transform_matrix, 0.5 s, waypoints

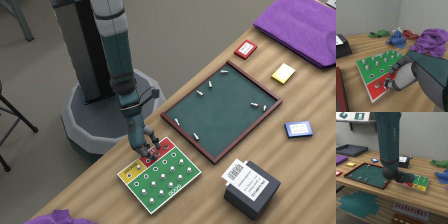R 634 13 38, 38 44 -82, 78 -63 2, 13, tips 15 26 124, 15 65 126, 7 44 69. Camera 1164 -145 1133, -50 19 -84, 38 93 -1
matrix: 0.506 0.775 0.378 0.634 0.640 -0.631 0.438 0.013 0.578 0.020 -0.816 0.038; gripper: 0.013; thumb: 0.015 0.026 0.124; index: 0.015 0.065 0.126; middle: 0.007 0.044 0.069

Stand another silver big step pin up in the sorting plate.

matrix: 0.256 0.941 0.221 0.610 0.885 -0.320 0.339 0.087 0.390 0.109 -0.915 0.068; gripper: 0.011; thumb: 0.015 0.028 0.124; index: 0.015 0.064 0.126; middle: 0.007 0.044 0.073
